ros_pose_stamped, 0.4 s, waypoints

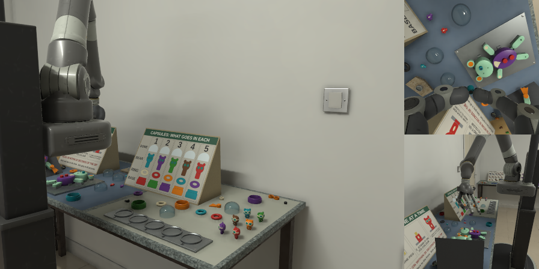R 347 394 185, 2 16 -99, -89 45 5, 5, tips 0 -16 158, 30 116 164, 0 12 160, -30 116 164. Base. Camera -376 -929 441, 73 67 -15, 67 -74 1
pose: {position: {x: 0.3473, y: 0.3936, z: 0.1853}, orientation: {x: -0.523, y: 0.849, z: 0.062, w: 0.052}}
gripper: {position: 0.0049}
thumb: {thumb_x: 0.0000, thumb_y: -0.0162, thumb_z: 0.1577}
index: {index_x: 0.0303, index_y: 0.1161, index_z: 0.1637}
middle: {middle_x: 0.0000, middle_y: 0.0119, middle_z: 0.1599}
ring: {ring_x: -0.0303, ring_y: 0.1159, ring_z: 0.1639}
base: {forward: 0.0000, left: 0.0000, turn_left: 0.000}

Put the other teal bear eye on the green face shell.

pose: {position: {x: 0.3256, y: 0.4513, z: 0.1147}, orientation: {x: -0.567, y: 0.819, z: 0.069, w: 0.052}}
gripper: {position: 0.0010}
thumb: {thumb_x: 0.0000, thumb_y: -0.0144, thumb_z: 0.1567}
index: {index_x: 0.0303, index_y: 0.1158, index_z: 0.1639}
middle: {middle_x: 0.0000, middle_y: 0.0106, middle_z: 0.1593}
ring: {ring_x: -0.0303, ring_y: 0.1159, ring_z: 0.1638}
